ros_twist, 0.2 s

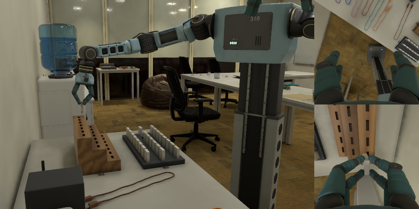R 494 -605 220, 15 -7 -99, 84 -52 17, 6, tips 19 -11 130, 19 12 130, -19 11 130, -19 -11 130. L 504 231 562, 0 0 -100, 0 -100 0, 112, tips 19 66 131, 19 -66 131, -19 -66 131, -19 66 131. Base. Camera 1240 457 468, -76 -62 -20, -64 77 1

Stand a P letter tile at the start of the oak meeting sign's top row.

right_twist: {linear: {x: 0.013, y: -0.009, z: -0.033}, angular: {x: 0.00, y: 0.00, z: 0.00}}
right_gripper: {position: 0.000}
right_thumb: {thumb_x: 0.000, thumb_y: 0.000, thumb_z: 0.000}
right_index: {index_x: 0.000, index_y: 0.000, index_z: 0.000}
right_middle: {middle_x: 0.000, middle_y: 0.000, middle_z: 0.000}
right_ring: {ring_x: 0.000, ring_y: 0.000, ring_z: 0.000}
left_twist: {linear: {x: 0.002, y: 0.000, z: -0.001}, angular: {x: 0.00, y: 0.00, z: 0.00}}
left_gripper: {position: 0.112}
left_thumb: {thumb_x: 0.000, thumb_y: 0.000, thumb_z: 0.000}
left_index: {index_x: 0.000, index_y: 0.000, index_z: 0.000}
left_middle: {middle_x: 0.000, middle_y: 0.000, middle_z: 0.000}
left_ring: {ring_x: 0.000, ring_y: 0.000, ring_z: 0.000}
cmd_vel: {linear: {x: 0.000, y: 0.000}, angular: {z: 0.00}}
